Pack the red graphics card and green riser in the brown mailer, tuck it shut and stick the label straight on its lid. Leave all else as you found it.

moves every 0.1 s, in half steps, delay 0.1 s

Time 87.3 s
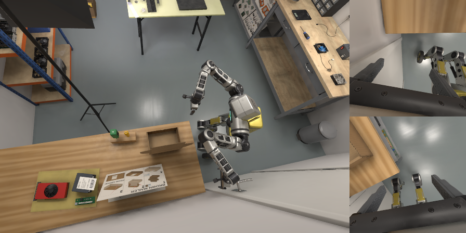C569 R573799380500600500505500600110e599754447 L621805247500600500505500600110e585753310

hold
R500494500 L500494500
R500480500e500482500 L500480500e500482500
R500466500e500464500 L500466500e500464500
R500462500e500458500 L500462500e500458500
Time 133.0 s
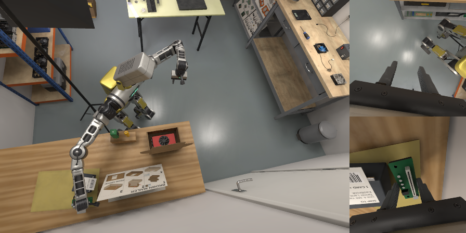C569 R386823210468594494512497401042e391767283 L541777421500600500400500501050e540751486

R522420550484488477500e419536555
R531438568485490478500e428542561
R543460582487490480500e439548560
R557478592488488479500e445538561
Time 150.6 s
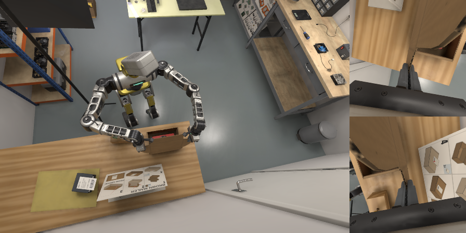C569 R486796297523596482517478404002e404752326 L565796312485596474479522595002e568759396

R500504517502546489500 L494504516498454511500
R502504518502548489500e497492502 L493504514498452511500
R504504517502548489500e499490503 L490504514498452511500
R507504517502548489500e506492501 L489504512498452511500
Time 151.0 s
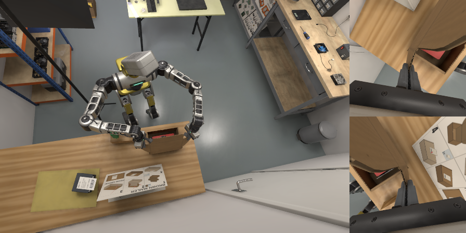C569 R485797300523594474480479404002e402751326 L563797316488594468446521581002e573761403

R507504517503548491500 L488504511499450513500
R508504516503548491500 L486504512498450511500
R510504515502548489500 L485504510498452511500
R513504515502548489500 L486502507498452511500e506492513
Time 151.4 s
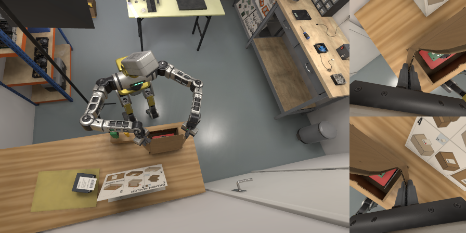C569 R487798304520592468446483418002e403750326 L560798318493593463419517556002e576762408

R513504513503548491500 L484502506498452511500
R515504512503548491500e527490501 L484502506498452511500
R515504512502548489500 L483502504498452511500
R517504510502548489500 L482502502498450511500
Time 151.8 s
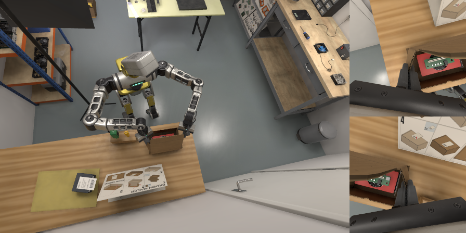C569 R490798306515592463418490443002e408749326 L557798320500592460403510522002e577761410

R517504510502546489500 L482502502496450512500
R518506512498544487500 L483504504492454510500
R513514520485538486500 L486512512481460508500
R509522528473530485500 L487520521469470504500
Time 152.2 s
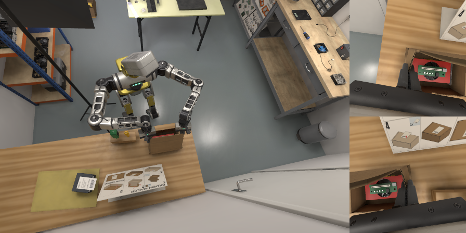C569 R493799309510590457403498475002e415748326 L553799321508590456401502487002e577761409

R501532533462516487500e520500501 L491530530460484498500
R495538535458502492500e526502502 L495536532457496493500
R492544532455498494500e537512501 L497540531457500490500
R493546529457498493500e547522502 L497542528457502490500
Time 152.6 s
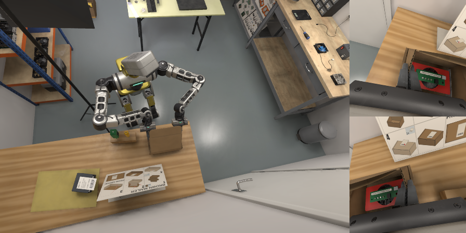C569 R493805316513570430401502484003e420748327 L551806327515570430403498478002e583768423

R494546523459498494500e557530505 L497542524460502491500
R495540518465498495500 L497536517466502492500
R498526511482500498500 L497520509479500495500
R499510506497500499500
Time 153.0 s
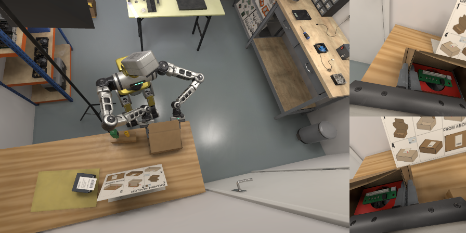C569 R492814320517545412402501482003e432754328 L550814332517546413402498480002e585779435

hold
hold
L500500500502500499520
hold
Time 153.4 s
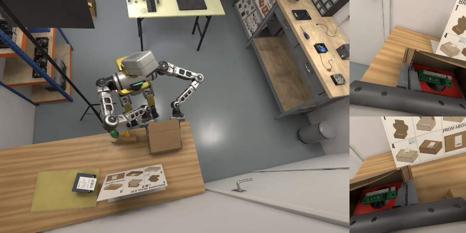C569 R492814320517545412402502482002e433755328 L550814332518545412402498479002e585780436

hold
L500500500500500500500
L499498503
L497488524
L497478546
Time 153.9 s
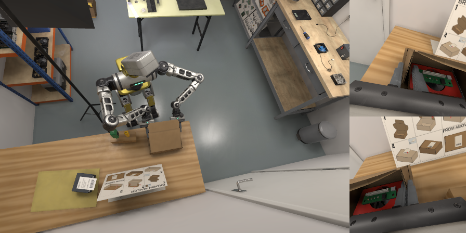C569 R492814320517544412402502482002e433755328 L550814332518545413402499480022e585780436

L517476551
L544480547501500502500
L565488536506502508500
L571496522510504518503
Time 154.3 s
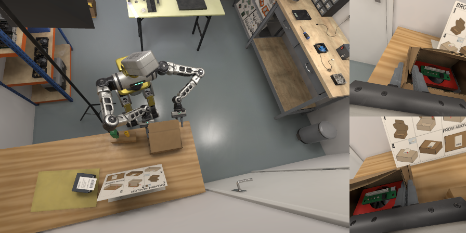C569 R492814320517544412402502482002e433755328 L554810342518546413402498479022e586776448

L548496511515506529500
L517494503519508538500
L500492500522508543500
L493492500523508545500
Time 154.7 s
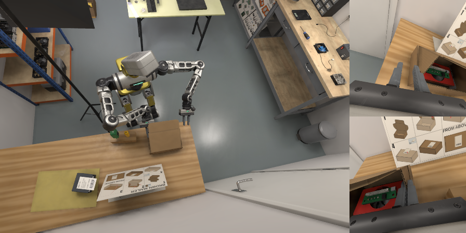C569 R492814320517544412402502482002e433755328 L564808345503557418403480483025e585770459

L487492502524510546503
L485490503526510550500
L484486501527510554500
L482484502527512554500
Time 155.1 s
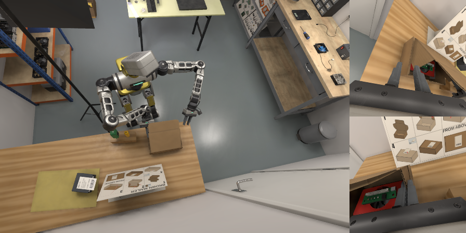C569 R492814320517544412402501482002e433755328 L562806346476567430415451482028e586768456

L485484503526512553504e505498461
L485482503526510553500
L487478502526510553500
L487480502527512554500
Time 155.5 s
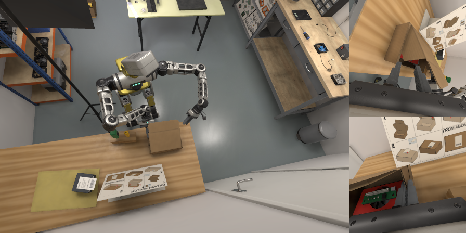C569 R492814320517544412402501482002e433755328 L559802346444563446439425476032e586769448

L487480502529512553503
L488478501527510551500
L491476501527510551500e490534453
L491476501526510553500e488546453
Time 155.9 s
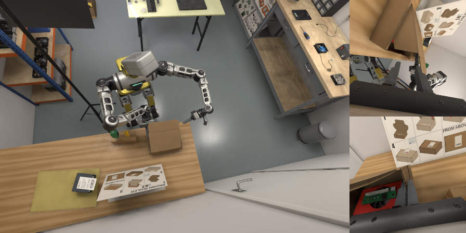C569 R492814320517544412402501482002e433755328 L557798346418544464470413462035e586772437

L490476500526510553503e483554456
L487474499526510550500e479556459
L479478497523510545497e478554467
L461486492517506532500e482548481
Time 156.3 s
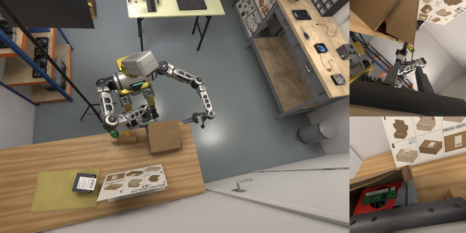C569 R492814320517544412402501482002e433755328 L554792346404514477501416446038e582783427

L447492490510504518496e486540493
L447496490503502508500e487534499
L458498492e491524501
hold
